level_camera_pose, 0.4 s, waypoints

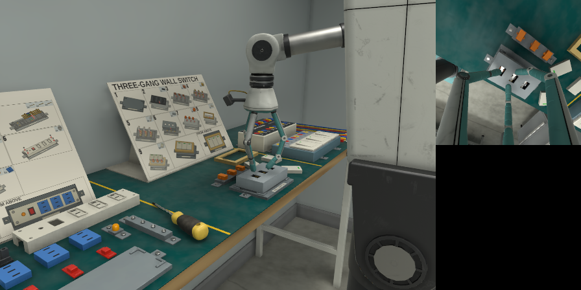R 108 294 857, 0 100 0, 55 0 84, 38, tips 0 -25 199, 22 12 199, -22 13 199. Base. Camera 359, 0 27 96, 100 -1 0
R527574464500600500555500584038t500500500i500500500m500500500 B500500500

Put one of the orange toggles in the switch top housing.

R524571468500600500547500588038m499500500
